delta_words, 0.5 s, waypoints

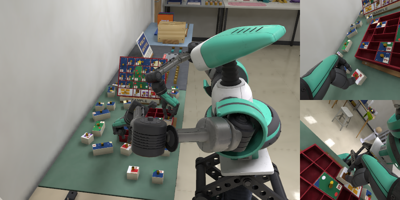R 92 738 1239, -14 99 -9, 99 14 -6, 0, tips 15 36 124, 16 59 126, 7 43 68, -10 41 61, -21 40 55. L -107 745 1064, 0 100 0, 70 0 -71, 10, tips 15 -29 124, 15 -65 126, 6 -43 74, -10 -40 66, -21 -39 59. Base. Camera 826, 0 46 89, 100 0 0

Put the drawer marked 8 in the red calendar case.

R left 2 down 12 near 1 tipaway 1 tipright 1 close 1t501505499i501496498m500500500r500500500l500500500 L down 11 cw 1 open 1t500500500i500500500m500500500r500500500l500500500 B500500500
